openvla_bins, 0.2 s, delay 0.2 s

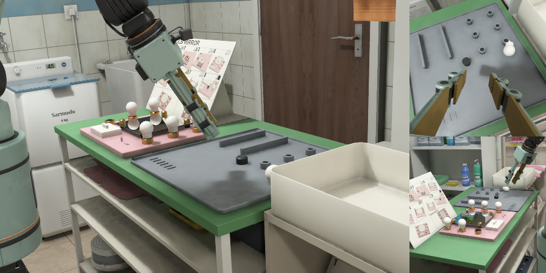R 5 -32 1196, 53 75 39, 9 41 -91, 54. Base. Camera 430, -7 -96 -27

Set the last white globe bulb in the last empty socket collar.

154 142 109 117 131 118 79 128 128 128
